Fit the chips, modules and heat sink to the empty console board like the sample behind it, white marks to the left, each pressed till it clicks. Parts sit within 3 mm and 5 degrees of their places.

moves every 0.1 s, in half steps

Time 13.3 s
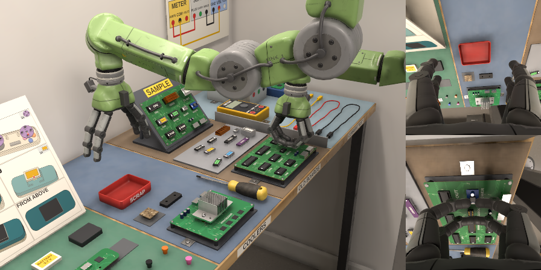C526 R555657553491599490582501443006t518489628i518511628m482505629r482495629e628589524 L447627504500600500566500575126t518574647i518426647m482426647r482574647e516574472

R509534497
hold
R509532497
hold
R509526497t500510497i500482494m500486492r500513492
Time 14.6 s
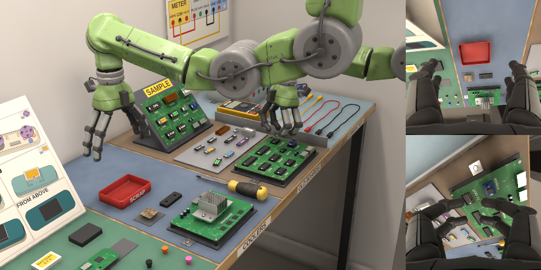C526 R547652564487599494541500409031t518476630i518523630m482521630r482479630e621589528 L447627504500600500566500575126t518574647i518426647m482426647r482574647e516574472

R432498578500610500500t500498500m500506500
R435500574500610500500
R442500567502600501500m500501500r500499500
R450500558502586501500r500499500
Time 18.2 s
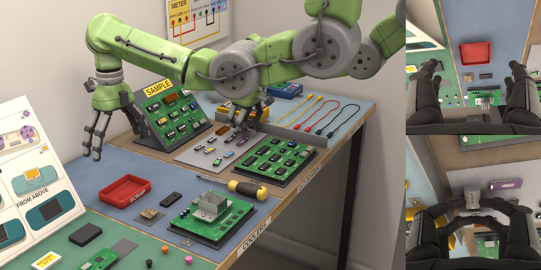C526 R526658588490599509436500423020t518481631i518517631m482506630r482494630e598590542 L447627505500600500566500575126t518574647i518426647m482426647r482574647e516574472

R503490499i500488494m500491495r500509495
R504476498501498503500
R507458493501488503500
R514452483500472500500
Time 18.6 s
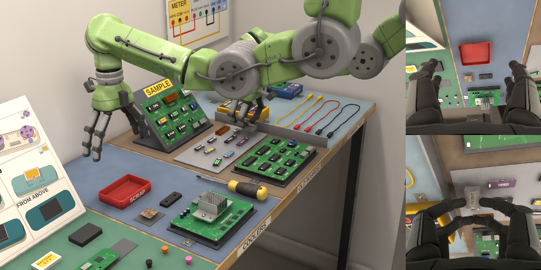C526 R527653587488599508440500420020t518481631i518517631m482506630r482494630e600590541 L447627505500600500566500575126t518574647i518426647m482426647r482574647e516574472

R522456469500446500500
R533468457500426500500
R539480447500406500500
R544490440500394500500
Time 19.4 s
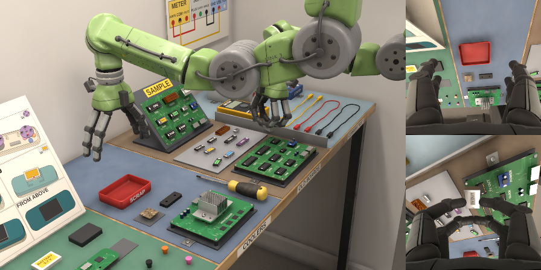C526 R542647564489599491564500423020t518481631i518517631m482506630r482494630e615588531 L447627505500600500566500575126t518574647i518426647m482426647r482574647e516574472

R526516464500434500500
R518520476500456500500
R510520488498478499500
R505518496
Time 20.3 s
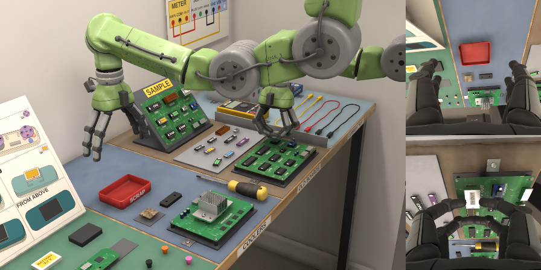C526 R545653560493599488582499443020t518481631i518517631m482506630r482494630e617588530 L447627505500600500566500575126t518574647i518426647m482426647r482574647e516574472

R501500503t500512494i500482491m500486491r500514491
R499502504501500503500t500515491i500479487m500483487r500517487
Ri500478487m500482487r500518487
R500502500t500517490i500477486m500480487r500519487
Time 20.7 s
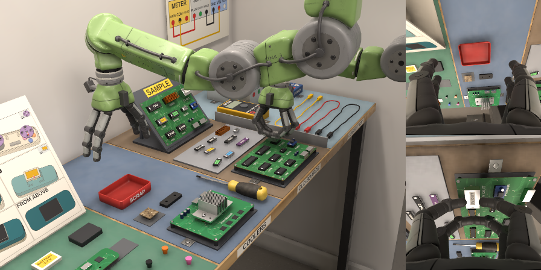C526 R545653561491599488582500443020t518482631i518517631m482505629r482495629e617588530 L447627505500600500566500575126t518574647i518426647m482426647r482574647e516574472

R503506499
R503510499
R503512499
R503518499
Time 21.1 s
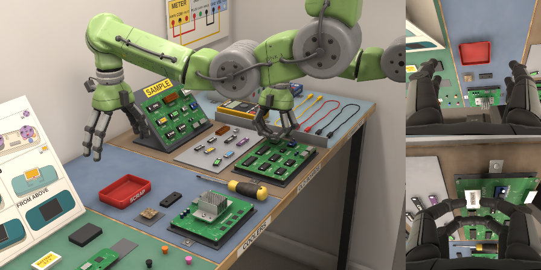C526 R545654561491599489582501443020t518482631i518518631m482505630r482495630e617589530 L447627505500600500566500575126t518574647i518426647m482426647r482574647e516574472

R504528498
R506534499
R507536497498500499500
R509538497
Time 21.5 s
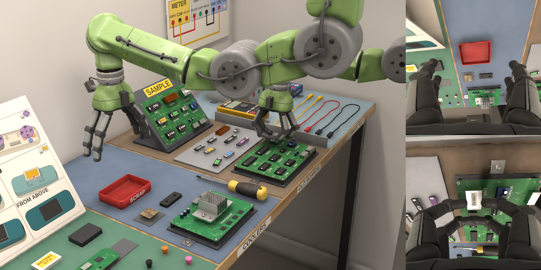C526 R545656561491599491582502443021t518483628i518520628m482505630r482495630e617589530 L447627504500600500566500575126t518574647i518426647m482426647r482574647e516574472

R509538497
Rt500515495i500474491
hold
hold
R509508497t500507498i500486497m500490494r500510494
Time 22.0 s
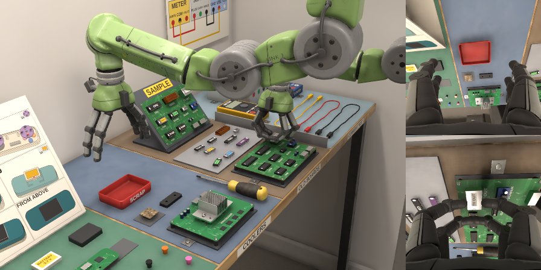C526 R544656561491599491582502443021t518483628i518521627m482505630r482495630e617589530 L447627504500600500566500575126t518574647i518426647m482426647r482574647e516574472

R509482497t500500499i500499500m500499500r500501500
R503470499t500500498m500501500r500499500
R493460503t500500498i500504499m500501500r500499500
R487468506t500494501i500509501m500509499r500491499
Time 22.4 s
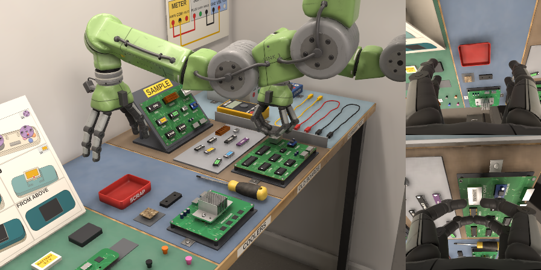C526 R544652561492599489582500443020t518483628i518518628m482506631r482493630e617588530 L446627505500600500566500575126t518574647i518426647m482426647r482574647e516574472

R483478508t500489503i500514505m500519500r500482500
R487490506t500487503i500515509m500522500r500479500
Rt500492501i500510506
R499500502t500498500i500503501r500492500
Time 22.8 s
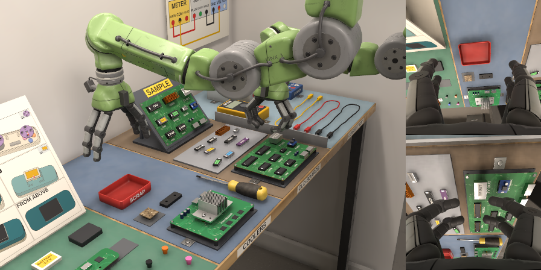C526 R541648562492599489582501443050t518469631i518535636m482527631r482473630e614587531 L447627505500600500566500575126t518574647i518426647m482426647r482574647e516574472

Ri500498496
hold
Rt500496506i500503503m500505506r500494506
Rt500484513i500517512m500519514r500481514
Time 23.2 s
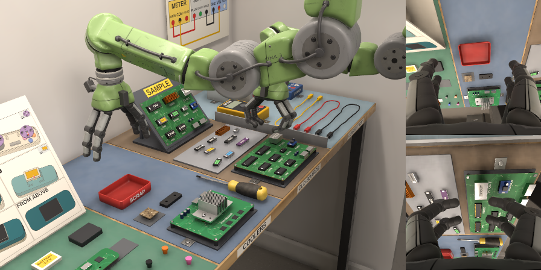C526 R541648563492599489582501443047t518470631i518533632m482530631r482470631e614587531 L447627505500600500566500575126t518574647i518426647m482426647r482574647e516574472

Rt500469515i500532514m500533515r500467515
Rt500466510i500534509m500536509r500465509
Rt500474502i500523502m500524502r500476502
Rr500489500
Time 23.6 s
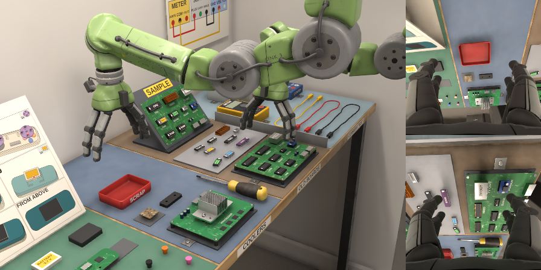C526 R541648562492599489582501443125t518431648i518572647m482571647r482429647e614587531 L447627505500600500566500575126t518574647i518426647m482426647r482574647e516574472

hold
hold
R499500502t500505500i500497500m500497500r500503500
R495500504501500498500t500513500i500491500m500491500r500509500
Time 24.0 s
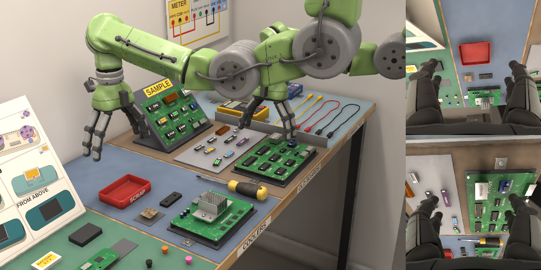C526 R541648563492599489582501443126t518430646i518572647m482571647r482428647e614587532 L447627505500600500566500575126t518574647i518426647m482426647r482574647e516574472

R490500505502500497500t500513500i500488500m500488500r500512500
R486500507504500498500t500509500i500489500m500488500r500511500
R481498511504500498500t500506500i500489500m500489500r500511500
R478498512505500496500i500489500m500488500r500511500e472490513
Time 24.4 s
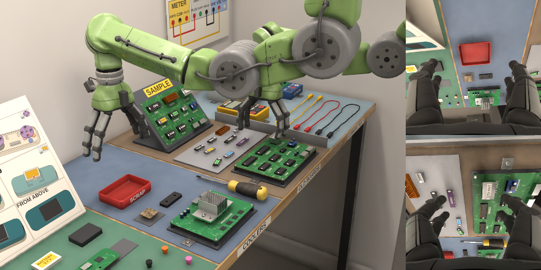C526 R537648565494599491582500443098t518443647i518557647m482556647r482443647e610587533 L447627505500600500566500575126t518574647i518426647m482426647r482574647e516574472

R475498512505500496500t500504500i500489500m500488500r500511500
R477498514507500497500t500505500i500489500m500488500r500511500
R478500512507500497500t500507500i500489500m500488500r500511500
R478498512t500508500i500489500m500488500r500511500
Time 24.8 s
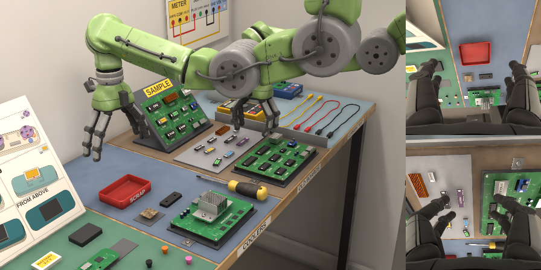C526 R532648568497600495582500443077t518450647i518543647m482541647r482457647e604586536 L447627505500600500566500575126t518574647i518426647m482426647r482574647e516574472

R477500514504502498500t500509500i500488500m500488500r500512500
R477502514507502497500t500509500i500488500m500488500r500512500
R481506511507500497500t500509500i500488500m500488500r500512500
R483508511504500498500t500510500i500487500m500488500r500513500
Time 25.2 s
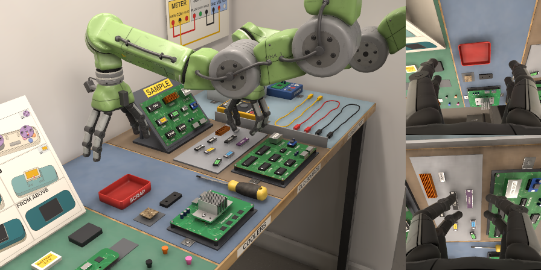C526 R527649570499600499582500443052t518462647i518529647m482527647r482471647e598585538 L447627505500600500566500575126t518574647i518426647m482426647r482574647e516574472

R488514507t500512500i500488500m500495500r500512500
R492518505503500499500t500512500i500494500m500494500r500506500
R496518499t500512500i500496500r500504500
R498518496t500501500i500496499m500496499r500505499
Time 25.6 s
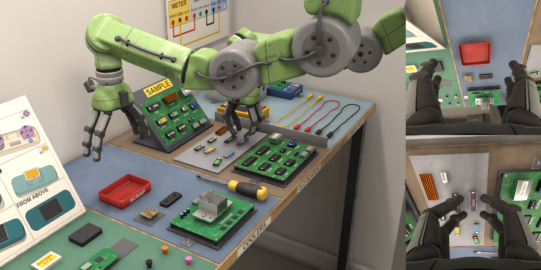C526 R525653571500600500582500443028t518477647i518520647m482520647r482480647e596585539 L447627505500600500566500575126t518574647i518426647m482426647r482574647e516574472

R499512494t500504499i500490497m500490497r500510497
R501506496t500505500i500499500m500499500r500500499
Rt500505499i500497499m500497499r500503499
Rt500500501i500504501m500504501r500495501
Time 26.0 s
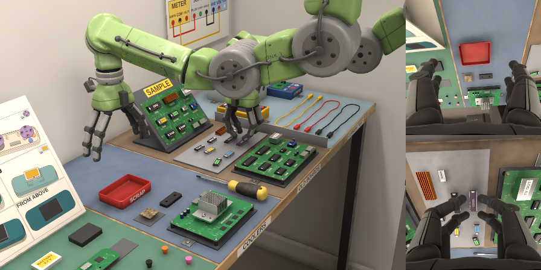C526 R525654571500600500582500443019t518480646i518515646m482516645r482485645e595586539 L447627505500600500566500575126t518574647i518426647m482426647r482574647e516574472

Rt500501500r500497501
hold
R503500499t500503500i500498501m500499501r500502501
R503510499t500505500i500496500m500496500r500504500
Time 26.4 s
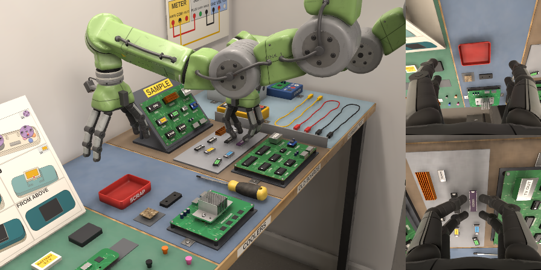C526 R525655571500600500582500443019t518482646i518517647m482518647r482483647e596586539 L447627505500600500566500575126t518574647i518426647m482426647r482574647e516574472

R504518498i500495500r500505500
R504518498t500505500i500495500m500495500r500505500
R504512498t500505500i500495500m500496500r500505500
R502506501t500505500i500495500m500496500r500505500
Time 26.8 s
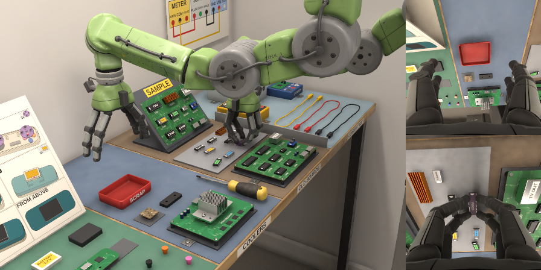C526 R525658570500600500582500443007t518488646i518511647m482512646r482489647e596587539 L447627505500600500566500575126t518574647i518426647m482426647r482574647e516574472

Rt500505500i500495500m500495500r500505500
Rt500505500i500499500m500495500r500505500
Rt500505500m500501500r500506500
Rt500502499i500494498m500496498r500505498
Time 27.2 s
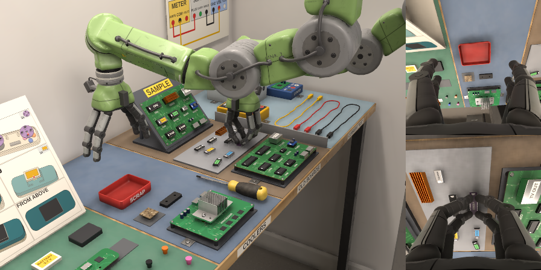C526 R525658571499600500582501443000t518494647i518510647m482511647r482492647e595587539 L447627505500600500566500575126t518574647i518426647m482426647r482574647e516574472

Rt500506497i500487495m500489496r500511495
Ri500487495m500488496r500510495
Rt500507497i500487495m500487495r500512495
Ri500486494m500487494r500513494
Rt500509496i500485493m500485493r500515493
Ri500484493m500484493r500516493
Rt500510495i500482492m500483492r500517492
R504502498t500511494i500482491m500482491r500518491
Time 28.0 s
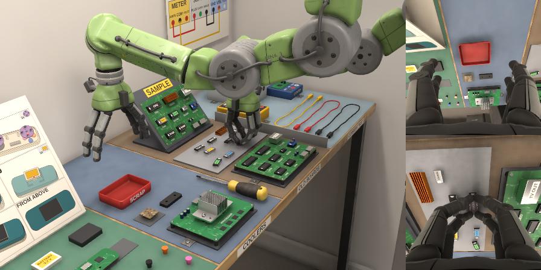C526 R525658570500600500582500443000t518494646i518508647m482509647r482492647e595587539 L447627505500600500566500575126t518574647i518426647m482426647r482574647e516574472

R504492498
R504478498500502500500
R504460498500512500500
R507452493500528500500
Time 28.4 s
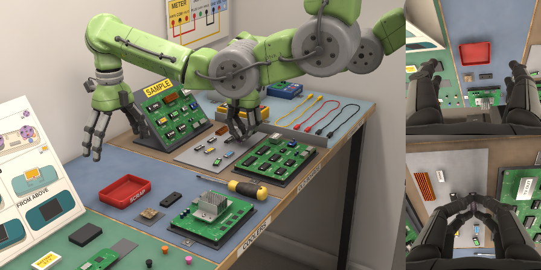C526 R525654570500600500580500440000t518494646i518508647m482509647r482492647e596586539 L447627505500600500566500575126t518574647i518426647m482426647r482574647e516574472

R509456489500550500500
R513468484498570499500
R512482482498588499500
R514490478500600500500
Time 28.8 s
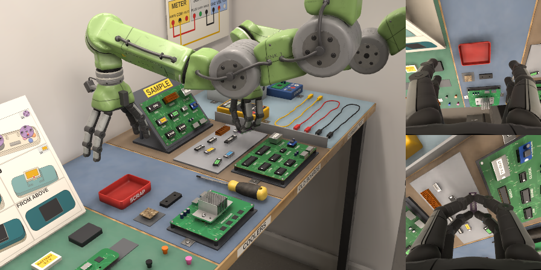C526 R527646567500600500544500410000t518494646i518508647m482509647r482492647e599586537 L447627505500600500566500575126t518574647i518426647m482426647r482574647e516574472

R517496478500606500500
R517498478500608500500
R517500478498608499500
R515498477498606499500
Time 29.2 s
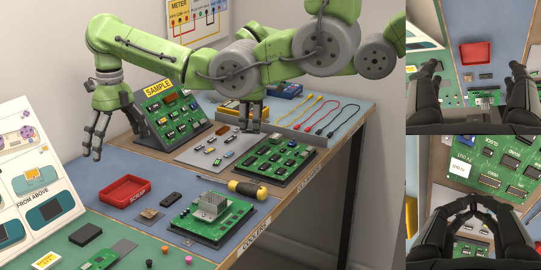C526 R530646562500600500468500405000t518494646i518508647m482509647r482492647e603589535 L447627505500600500566500575126t518574647i518426647m482426647r482574647e516574472

R515500477500606500500
R515500477500608500500
R517500478500608500500
R517498478498606499500
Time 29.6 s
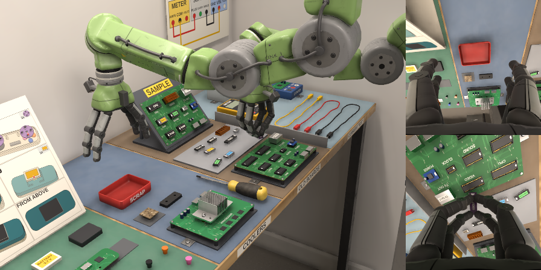C526 R533646558500600501411500455000t518494646i518508647m482509647r482492647e606591533 L447627505500600500566500575126t518574647i518426647m482426647r482574647e516574472

R517500478497606501500
R516502479499604502500
R515506481500596500500
R512508482500584500500
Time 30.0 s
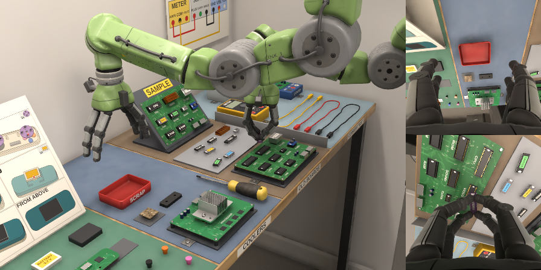C526 R536647553500600500404500527000t518494646i518508647m482509647r482492647e610594532 L447627505500600500566500575126t518574647i518426647m482426647r482574647e516574472

R510514485500562500500
R508518491500540500500
R505518496500520500500
R503516499
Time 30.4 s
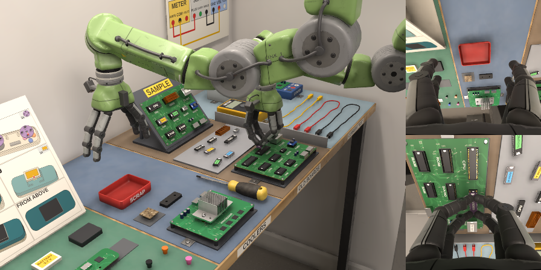C526 R537650551500600500417500556000t518494646i518508647m482509647r482492647e612595531 L447627505500600500566500575126t518574647i518426647m482426647r482574647e516574472

R503512499
R503506499
R501502498
hold
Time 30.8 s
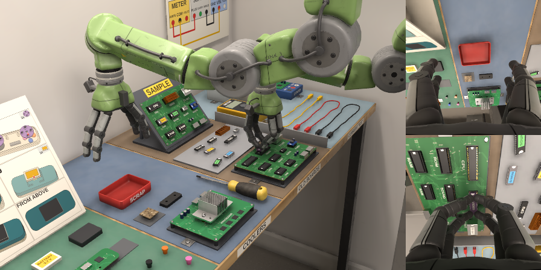C526 R537652551500600500418500557000t518494646i518508647m482509647r482492647e612595531 L447627505500600500566500575126t518574647i518426647m482426647r482574647e516574472

hold
hold
R503502502500504500500
R503506502500506500500
R503508502
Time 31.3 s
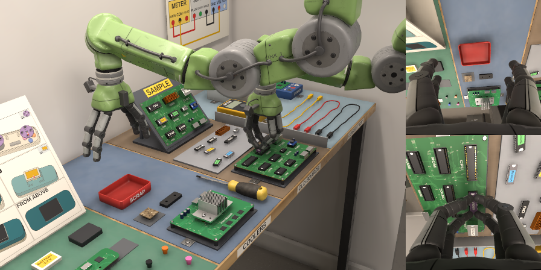C526 R537653551500600500419500559000t518494646i518508647m482509647r482492647e612595531 L447627505500600500566500575126t518574647i518426647m482426647r482574647e516574472

R503508499
R503510499
R504514501
R504522501
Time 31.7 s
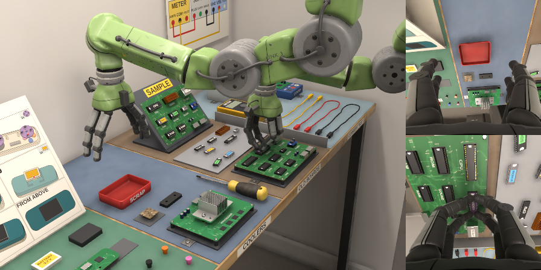C526 R537654552500600500419499559000t518493646i518508647m482509647r482491647e612596531 L447627505500600500566500575126t518574647i518426647m482426647r482574647e516574472

R507528500
R507530500
R507532500
hold
R507532500
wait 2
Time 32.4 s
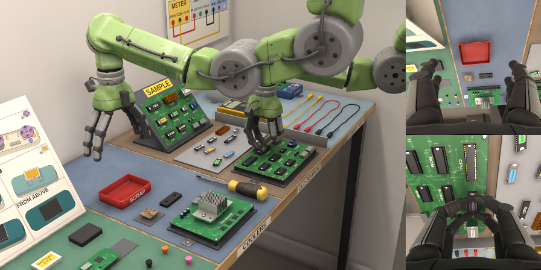C526 R537654552499600501419499559000t518493646i518508646m482509646r482491646e612596531 L447627504500600500566500575126t518574647i518426647m482426647r482574647e516574472

R507510500t500509496i500485493m500485493r500516493
R506490502t500501498i500495497m500495497r500506497
R497476508t500491501i500506500m500506500r500494500
R487468520t500488501i500511500m500510500r500490500
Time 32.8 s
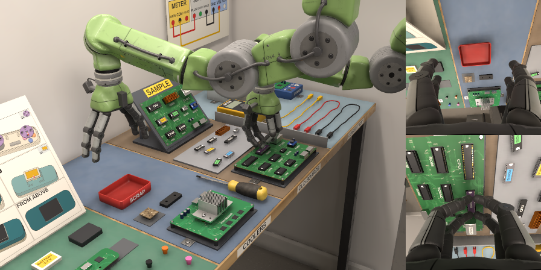C526 R536651553500600500419500559005t518489646i518510646m482510645r482490646e611596531 L446627505500600500566500575126t518574647i518426647m482426647r482574647e516574472

R474474533500498500500r500489501
R458482546
R443490558500498500500
R435498567500496500500
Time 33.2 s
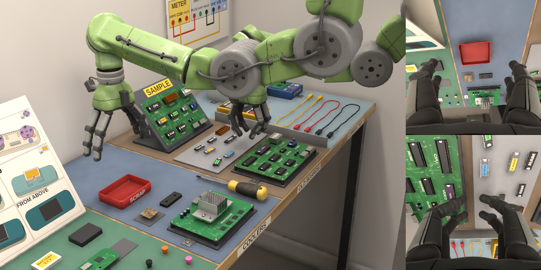C526 R527648563501600500418501557022t518481647i518519647m482519646r482481646e600593536 L447627505500600500566500575126t518574647i518426647m482426647r482574647e516574472

R436504565
R447508556
R463514538501498503500
R479518525
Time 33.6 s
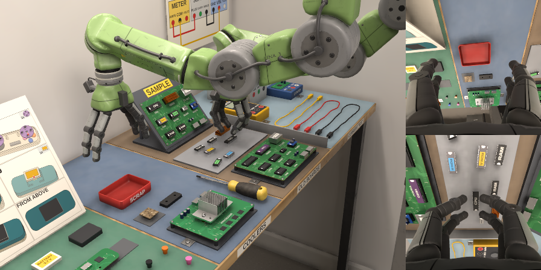C526 R516650573501600499417501556022t518481647i518519647m482519646r482481646e587589543 L447627505500600500566500575126t518574647i518426647m482426647r482574647e516574472

R496518514
R505516508
R504510505
R503506502
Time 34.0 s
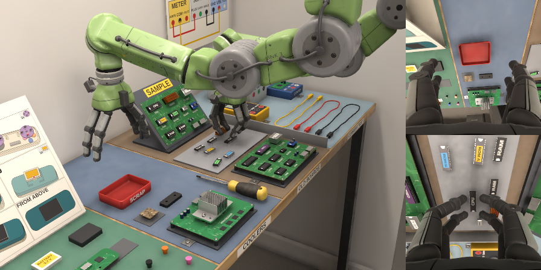C526 R516654576500600500417500556022t518481647i518519647m482519646r482481646e586589544 L447627505500600500566500575126t518574647i518426647m482426647r482574647e516574472

hold
hold
hold
R504510501t500503500i500497500m500498500r500502500
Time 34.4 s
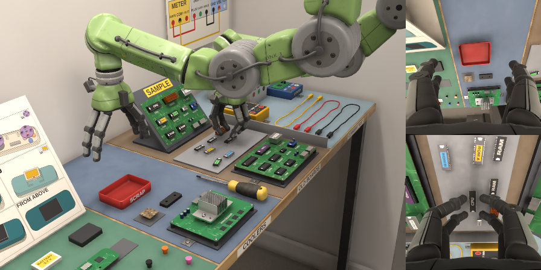C526 R516654576500600500417500556022t518481647i518519647m482519646r482481646e586589544 L447627505500600500566500575126t518574647i518426647m482426647r482574647e516574472

R506520502t500505500i500495500m500495500r500505500
R504518501t500505500i500495500
R503512499t500505500i500495500m500495500r500505500
Rt500505500i500495500m500495500r500505500
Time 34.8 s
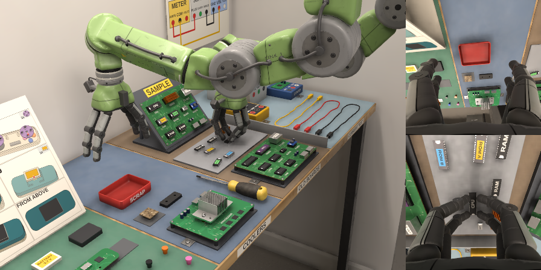C526 R516658576500600500417500556010t518488647i518513647m482513647r482486646e586590544 L447627505500600500566500575126t518574647i518426647m482426647r482574647e516574472

R503502499t500505500i500495500m500495500r500505500
R503500499t500499500i500495500m500495500r500505500
Rt500501499i500498499m500499499r500501499
Rt500506498i500493497m500493497r500507497
